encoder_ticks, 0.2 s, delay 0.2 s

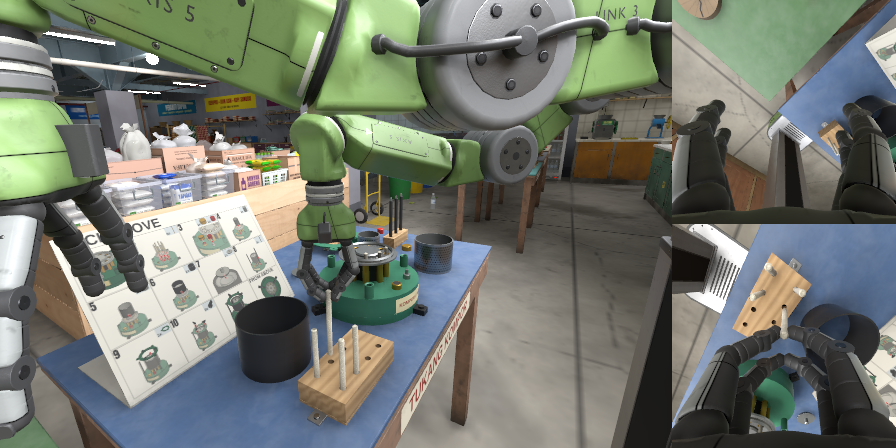R joints -46 2 36 67 132 133 144, 392 123 926, 0 1 -100, 84 55 1, 4, tips 19 -9 146, 18 11 146, -18 5 145, -18 -5 145. L joints 42 -21 91 43 121 147 -152, 383 472 1059, 0 0 -100, 64 -77 0, 126, tips 18 74 147, 18 -74 147, -18 -74 147, -18 74 147. Torso joints 824. Base. Camera 111 544 1186, 51 -82 -28, -85 -52 -4
1528,2075,2456,2812,3545,3556,3685,4,19,-9,146,18,11,146,-18,5,145,-18,-5,145,2529,1810,3081,2532,3422,3721,321,126,18,74,147,18,-74,147,-18,-74,147,-18,74,147,824,0,0,2048

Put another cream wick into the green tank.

1646,1971,2633,2822,3415,3730,3439,0,19,2,141,18,-7,138,-18,-7,138,-18,8,139,2528,1810,3081,2532,3422,3721,322,126,18,74,147,18,-74,147,-18,-74,147,-18,74,147,824,0,0,2048
